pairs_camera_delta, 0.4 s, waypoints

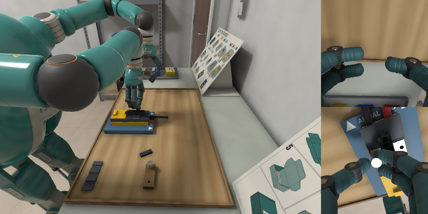R -87 -11 657, 2 84 54, -34 51 -79, 9, tips 0 -14 145, 12 13 146, -12 12 147. L -58 -151 825, 1 84 54, -100 -1 4, 25, tips 0 21 129, 12 -20 131, -12 -20 130. Base. Camera 430, -2 -84 -54

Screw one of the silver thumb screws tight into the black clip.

R: position x=+1 y=+1 z=+1 rotation rx=+0.2 ry=+13.9 rz=+8.8 grip=-9 thumb thumb_x=+0 thumb_y=+16 thumb_z=-8 index index_x=+0 index_y=-12 index_z=-5 middle middle_x=+0 middle_y=-13 middle_z=-6 | L: position x=+0 y=+0 z=+0 grip=+1 thumb thumb_x=+0 thumb_y=+0 thumb_z=+0 index index_x=+0 index_y=+0 index_z=+0 middle middle_x=+0 middle_y=+0 middle_z=+0 | base forward=+0 left=+0 turn_left=+0.0
